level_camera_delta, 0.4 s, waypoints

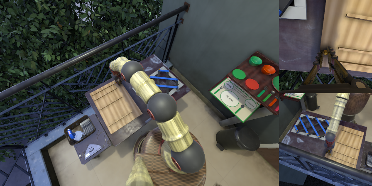R -198 1029 593, 0 100 1, -71 0 -70, 14. Base. Camera 1682, 0 90 43, 100 0 0

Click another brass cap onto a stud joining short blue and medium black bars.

R513453504500500500486 B500500500
